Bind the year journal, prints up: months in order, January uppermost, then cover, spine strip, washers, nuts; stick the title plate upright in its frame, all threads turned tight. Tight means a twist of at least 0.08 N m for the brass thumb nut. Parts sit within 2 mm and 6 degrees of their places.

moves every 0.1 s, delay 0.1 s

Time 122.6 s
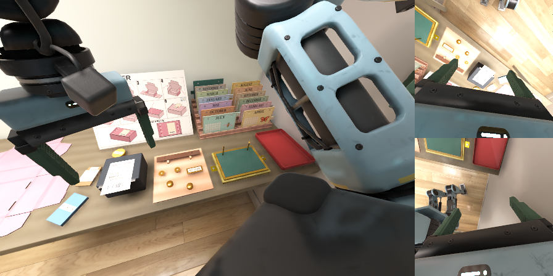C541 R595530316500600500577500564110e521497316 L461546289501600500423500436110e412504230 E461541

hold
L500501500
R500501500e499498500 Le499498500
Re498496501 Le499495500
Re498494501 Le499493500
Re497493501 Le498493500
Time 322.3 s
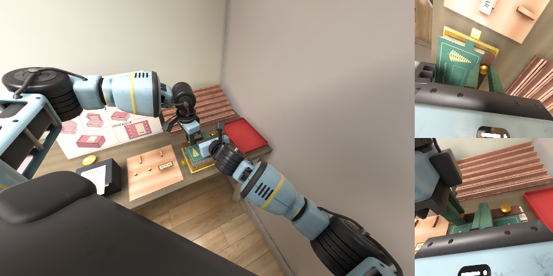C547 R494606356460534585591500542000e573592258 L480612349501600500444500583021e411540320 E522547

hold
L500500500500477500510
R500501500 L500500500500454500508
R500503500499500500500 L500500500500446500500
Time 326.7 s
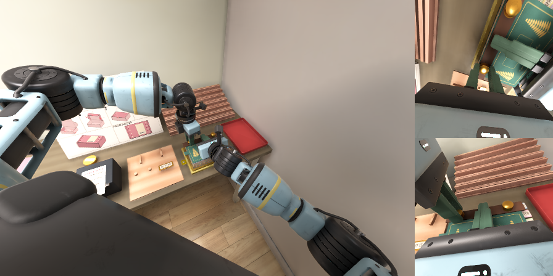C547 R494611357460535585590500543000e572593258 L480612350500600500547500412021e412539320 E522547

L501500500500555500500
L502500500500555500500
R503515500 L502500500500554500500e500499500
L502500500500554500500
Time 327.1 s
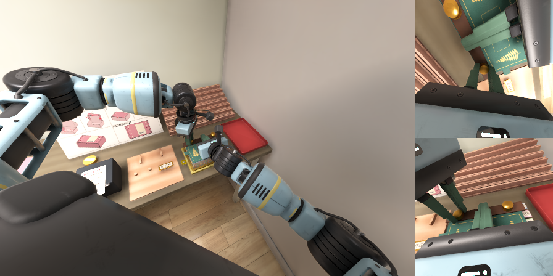C547 R494610357460535585590500543000e572593258 L480612350500600500468500405021e412540320 E522547

L501500500500555500500
L501500500500555500500
L501500500499555500500e500500500
L501500500499555501500
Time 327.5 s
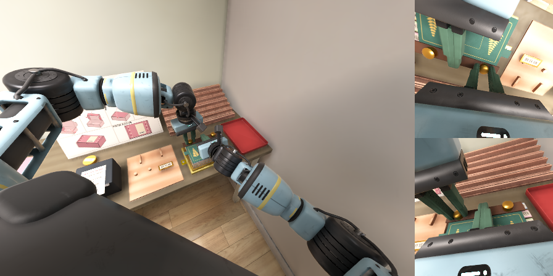C547 R493610357460535585590500543000e572593258 L480612350500600501409500458021e411540320 E522547

L501500500500554501500
L501500500500554500500e500500500
L501501500500555500500
L501500500500555501500
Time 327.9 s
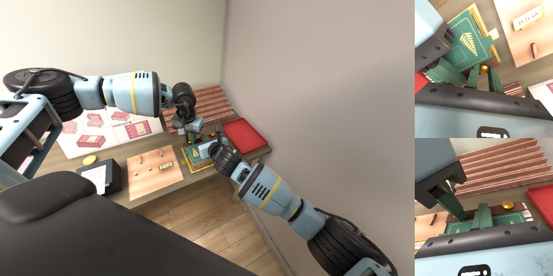C547 R494610357460535585590500543000e572593258 L480612350500600500407500537021e411540320 E522547

L501500500500551501500
L500500500500532501500e500499500
L500500500500512500500
hold
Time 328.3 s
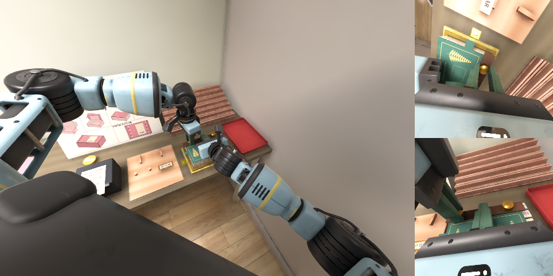C547 R493610357460535585590500543000e572593258 L480612350500600500444500583021e411540320 E522547

hold
R503516500 L500500500499477500510
R503517500495501498500 L500500500499454500508e501496500
R503519500 L500501501500446500500
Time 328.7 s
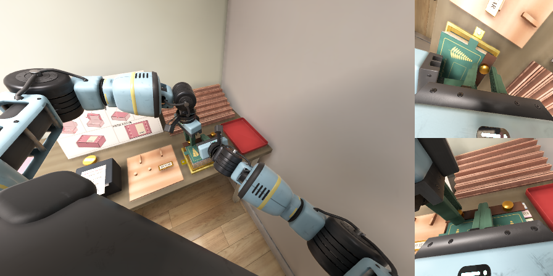C547 R493610357460535585590500543000e572593258 L481612350500600500427500569031e411540320 E522547

R503521500494500497500 L500501502500445500500
R503524500 L500502501500445500500
R504526501494501497500 L500501502500446499500e500498500
R504528500493502497500 L500502502500446499500
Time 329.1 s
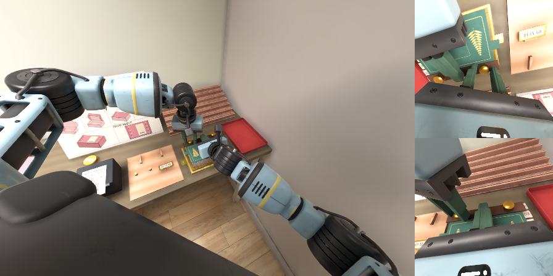C547 R493611358459536584590500544000e572593259 L481612350500600500400500493029e412540321 E522547

R505530500 L500501502499445499500
R505531500 L500502502499445500500
R506532500492501496500 L500502502500446500500e500497500
L500502502500446500500
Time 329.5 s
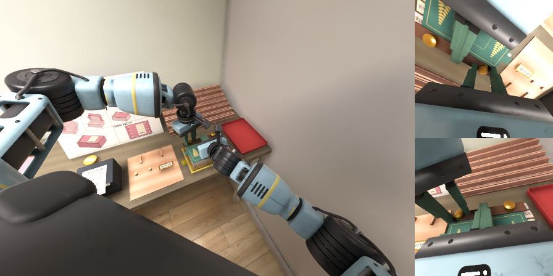C547 R493611358459536584590500543000e571593259 L481612350500600500437500423029e412540321 E522547

L500501503500446499500
L501501503500446499500
L500502503499446500500e500499500
L500502502499445500500
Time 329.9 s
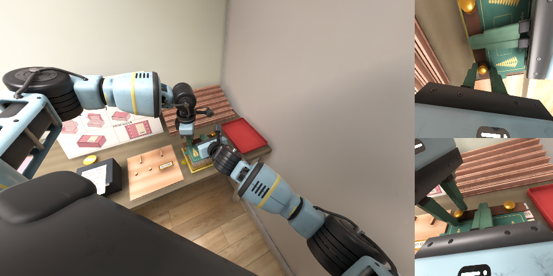C547 R493611358459536584590500544000e572593259 L481612350500600500512500401029e412540321 E522547

R506532501 L500501503500445500500e501496500
L500501503500446499500
L501501503500446499500
L500503501499446500500
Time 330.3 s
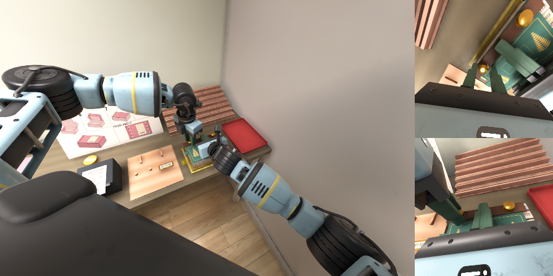C547 R493611358459536584590500544000e571593259 L480612350500600500581500441029e412539321 E522547

L500502502499446500500e500498500
L500502503500446500500
L500501503500445500500
L500501502499445500500e501496500
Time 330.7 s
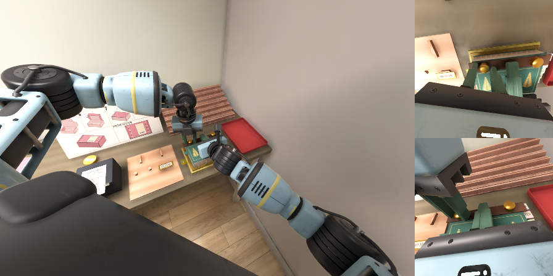C547 R493611358459536584590500544000e571593259 L481612350500600501598500519029e412538321 E522547

L500502502499446499500
L501502503500446500500
L500502503500446500500
L500502502500446500500e500498500
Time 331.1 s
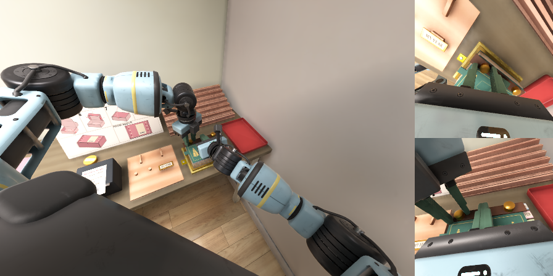C547 R493611358459536584590500544000e571593259 L481612350500600500553500585029e412538321 E522547

L500502502499453500471
L501501503499489500500
L500501503500529500500
L500502500500549500500
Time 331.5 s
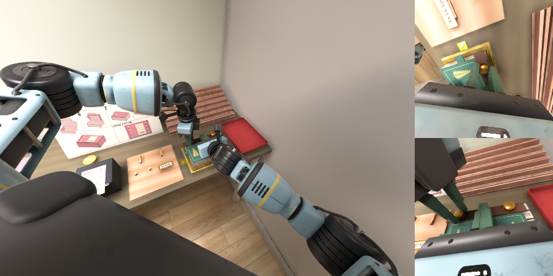C547 R493610358459536584590500544000e571593259 L480611350500600500518500598021e412537321 E522547

L500502500499553500500e500500500
L500502501499553500500
L500502501500553501500
L500502501500554501500
